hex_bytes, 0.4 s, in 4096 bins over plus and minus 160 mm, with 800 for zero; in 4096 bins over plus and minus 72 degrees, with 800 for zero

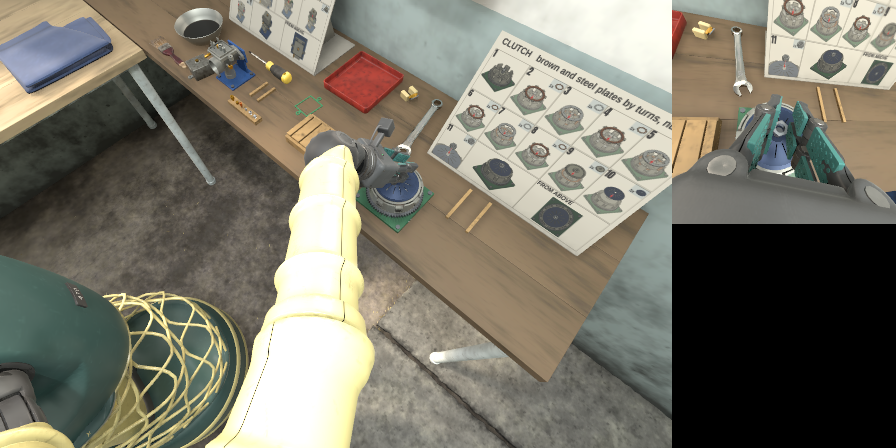R 130 567 398, 63 67 39, 52 0 -85, 18. Base. Camera 691, -2 91 42, 100 2 0

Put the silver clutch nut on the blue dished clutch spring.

7B580C84C7F97EE7F9FF7800800800
